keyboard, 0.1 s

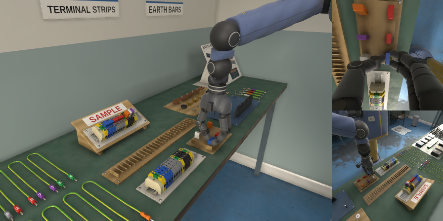R 173 433 717, 0 100 0, 80 0 -59, 8, tips 0 -16 176, 15 15 178, -15 15 178. Camera 473, 0 41 91, 100 -1 0

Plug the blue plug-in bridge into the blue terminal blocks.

> a1 r13 s1 x8
